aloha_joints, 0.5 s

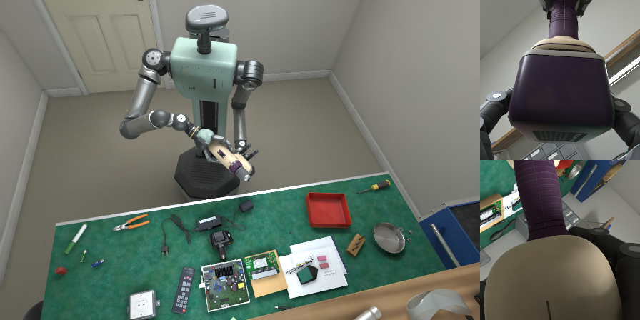R joints 56 16 -41 117 -63 -27 37, 513 160 1153, 34 87 -35, -59 49 64, 40, tips 0 -35 144, 23 16 145, 0 23 147, -23 30 147. L joints -26 -9 8 107 -17 58 25, 447 228 995, 67 3 74, 62 -57 -54, 71, tips 0 46 145, 23 -100 132, 0 -43 147, -23 -101 131. Torso joints 724. Camera 1168 194 2083, -56 3 -83, -8 99 9
[-0.461, -0.157, 0.133, 1.863, -0.294, 1.005, 0.444, 0.56, 0.000, 0.046, 0.145, 0.023, -0.100, 0.132, 0.000, -0.043, 0.147, -0.023, -0.101, 0.131, 0.972, 0.286, -0.715, 2.044, -1.102, -0.465, 0.649, 0.32, 0.000, -0.035, 0.144, 0.023, 0.016, 0.145, 0.000, 0.023, 0.147, -0.023, 0.030, 0.147, 0.724]

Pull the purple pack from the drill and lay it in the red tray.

[-0.462, -0.156, 0.132, 1.863, -0.294, 1.008, 0.443, 0.38, 0.000, -0.013, 0.119, 0.023, -0.090, 0.139, 0.000, 0.031, 0.099, -0.023, -0.091, 0.139, 0.957, 0.290, -0.704, 2.055, -1.081, -0.459, 0.647, 0.20, 0.000, 0.015, 0.118, 0.023, -0.008, 0.133, 0.000, -0.006, 0.134, -0.023, 0.000, 0.135, 0.725]
